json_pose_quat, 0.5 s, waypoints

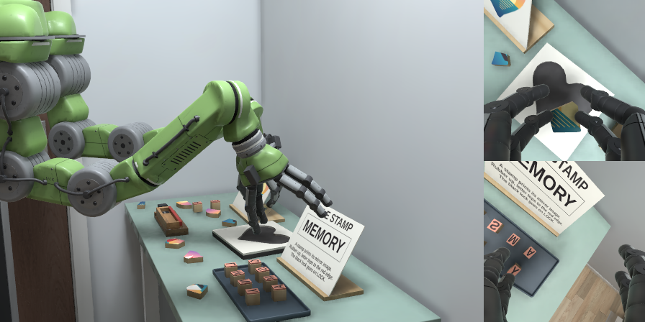R 588 -305 989, 48 6 -88, 74 -56 37, 126, tips 18 -74 147, 18 74 147, -18 74 147, -18 -74 147. L 585 65 926, 23 36 -90, 83 -56 0, 36, tips 18 26 146, 18 -26 146, -18 -22 148, -18 22 148. Base. Camera 395 -1426 1337, 9 97 -21, 100 -9 -2
{"right": {"position": [0.588, -0.305, 0.989], "rotation": [0.092, 0.852, 0.461, 0.230], "gripper": 0.126, "thumb": [0.018, -0.074, 0.147], "index": [0.018, 0.074, 0.147], "middle": [-0.018, 0.074, 0.147], "ring": [-0.018, -0.074, 0.147]}, "left": {"position": [0.585, 0.065, 0.926], "rotation": [0.104, -0.861, -0.460, -0.192], "gripper": 0.036, "thumb": [0.018, 0.026, 0.146], "index": [0.018, -0.026, 0.146], "middle": [-0.018, -0.022, 0.148], "ring": [-0.018, 0.022, 0.148]}, "base": [0.000, 0.000, 0.000]}

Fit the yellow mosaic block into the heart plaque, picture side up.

{"right": {"position": [0.588, -0.304, 0.990], "rotation": [0.093, 0.852, 0.461, 0.231]}, "left": {"position": [0.585, 0.067, 0.926], "index": [0.018, -0.027, 0.147], "middle": [-0.018, -0.006, 0.142], "ring": [-0.018, 0.005, 0.142]}}
